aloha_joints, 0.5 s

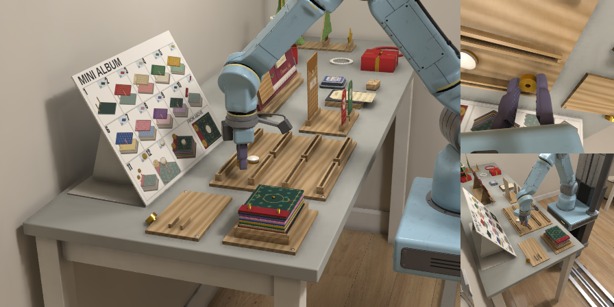R joints -25 31 -11 108 -5 49 -30, 522 140 40, 0 0 -100, -45 89 0, 24. Torso joints 418. Camera 28 1584 683, 32 -87 -38, -94 -33 -2
[-0.431, 0.545, -0.184, 1.885, -0.082, 0.847, -0.524, 0.33, 0.418]

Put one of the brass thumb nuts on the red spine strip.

[-0.386, 0.458, 0.054, 1.902, -0.281, 0.911, -1.103, 0.25, 0.418]
